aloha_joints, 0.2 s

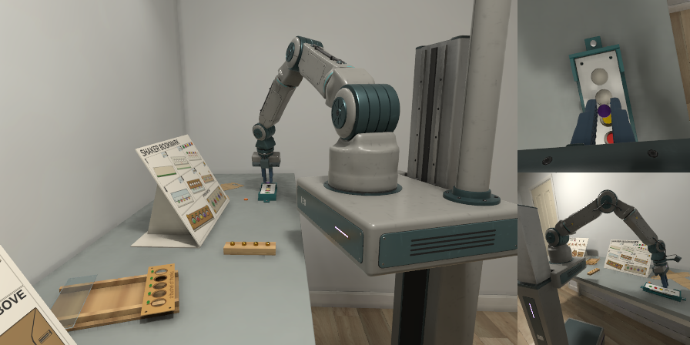R joints 90 59 13 81 -41 30 -117, 114 -658 60, -12 -29 -95, -92 40 0, 15. Torso joints 615. Base. Camera 425 633 362, -20 -96 -20, -98 21 -3
[1.571, 1.029, 0.218, 1.416, -0.711, 0.527, -2.050, 0.14, 0.615, 0.000, 0.000, 0.000]

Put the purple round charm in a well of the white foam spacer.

[1.577, 1.067, 0.221, 1.371, -0.711, 0.532, -2.065, 0.12, 0.615, 0.000, 0.000, 0.000]
